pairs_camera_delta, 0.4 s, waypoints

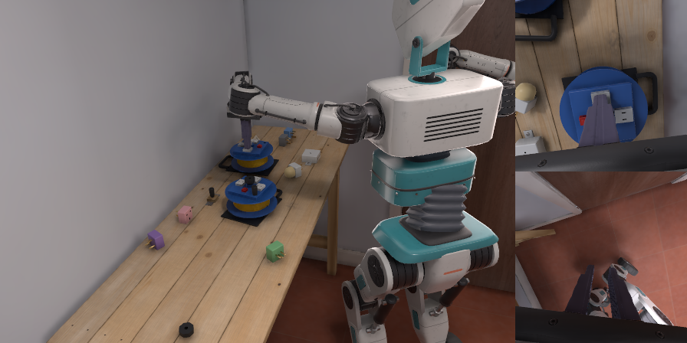R 677 -181 1599, 7 88 47, 70 29 -65, 25. L -39 -102 1654, 6 88 48, -94 -12 33, 0. Base. Camera 794, -7 -88 -47

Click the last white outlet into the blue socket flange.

R: position x=-2 y=-1 z=+1 rotation rx=-0.1 ry=+0.1 rz=-0.1 | L: position x=-1 y=-6 z=-4 rotation rx=-0.4 ry=+0.2 rz=-0.2 grip=+40 | base forward=+0 left=+0 turn_left=+0.0
